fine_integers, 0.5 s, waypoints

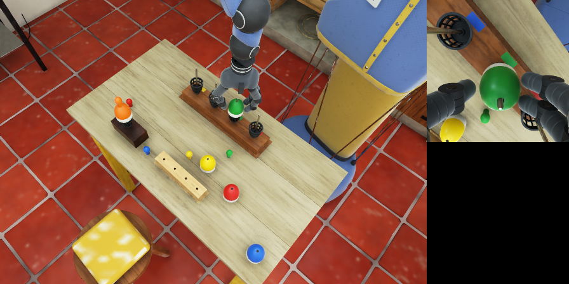R 551 -127 139, 0 0 -100, -83 56 0, 52, tips 0 -38 177, 15 37 179, -15 37 178. Base. Camera 981 293 992, -30 -36 -88, -80 60 2
55072,-12731,13923,-14694,27766,7,5213,0,-3786,17677,1517,3692,17861,-1517,3663,17821,0,0,0

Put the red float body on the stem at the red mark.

59647,-7194,19398,-14702,27782,3,5752,0,-4072,17677,1517,3980,17861,-1517,3956,17821,4,7,10
